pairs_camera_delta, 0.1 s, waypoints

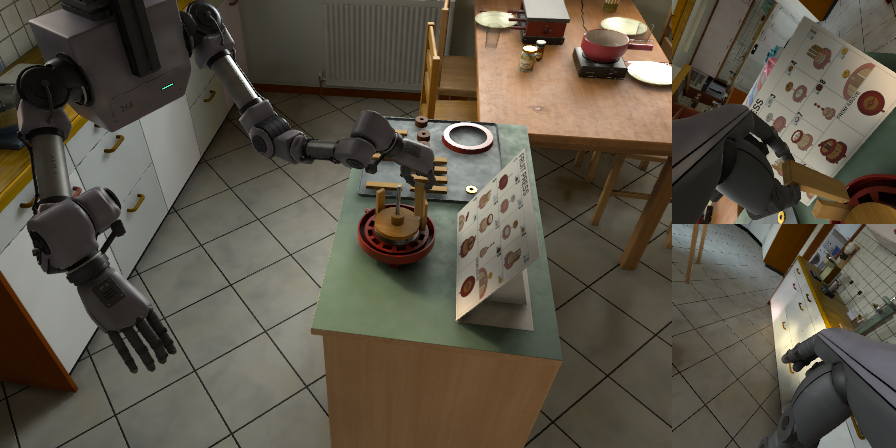R -326 188 915, 3 74 67, 78 40 -47, 96, tips 15 -12 123, 26 105 124, 5 106 125, -16 106 122, -40 102 103. L 219 -103 1390, 22 49 84, -95 -9 31, 10, tips 14 -29 124, 22 -63 125, 5 -45 63, -12 -43 56, -28 -40 51. Base. Camera 1929, -3 -74 -67

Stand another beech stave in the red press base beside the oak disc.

R: position x=+0 y=+0 z=+0 rotation rx=+0.1 ry=+0.0 rz=+0.0 | L: position x=-25 y=+39 z=+2 rotation rx=-0.8 ry=-10.2 rz=-9.6 grip=-10 thumb thumb_x=+4 thumb_y=-17 thumb_z=-5 index index_x=-1 index_y=+16 index_z=-6 middle middle_x=+0 middle_y=+0 middle_z=+0 ring ring_x=+0 ring_y=+0 ring_z=+1 little little_x=+0 little_y=+0 little_z=+0
